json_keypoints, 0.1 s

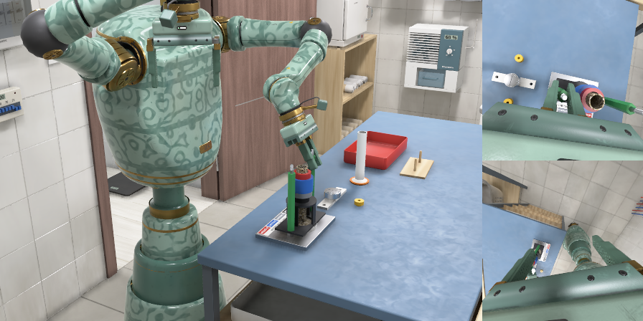R 371 -384 471, 0 0 -100, -84 -54 0, 110. L 478 17 172, 48 0 -88, 1 -100 0, 17. Base. Camera 1056 -1315 753, -48 80 -37, 86 51 -2
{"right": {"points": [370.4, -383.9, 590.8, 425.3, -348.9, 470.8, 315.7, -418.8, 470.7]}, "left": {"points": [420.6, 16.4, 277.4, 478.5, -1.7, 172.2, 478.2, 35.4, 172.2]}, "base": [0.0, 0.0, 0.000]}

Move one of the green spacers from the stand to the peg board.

{"right": {"points": [370.1, -383.7, 591.0, 425.1, -348.7, 471.1, 315.5, -418.6, 470.9]}, "left": {"points": [421.0, 16.4, 310.9, 478.9, 6.5, 205.8, 478.7, 26.9, 205.7]}, "base": [0.1, 0.0, 0.000]}
